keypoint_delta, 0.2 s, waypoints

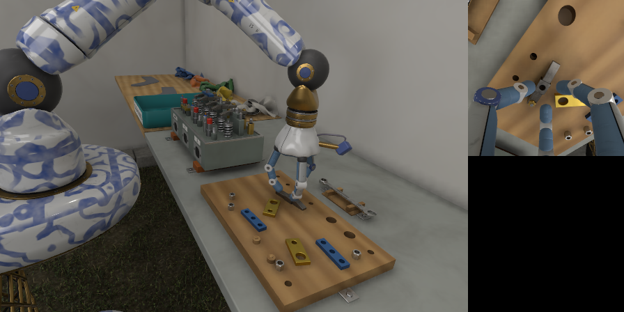R 138 320 549, -1 100 -1, -81 -1 -59, 33, tips 0 -25 146, 21 12 147, -22 12 146. Base. Camera 354, 2 41 91, 100 -4 0

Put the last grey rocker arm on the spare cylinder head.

R498513501507500504500501498t500500500i500501500m500501500 B500500500
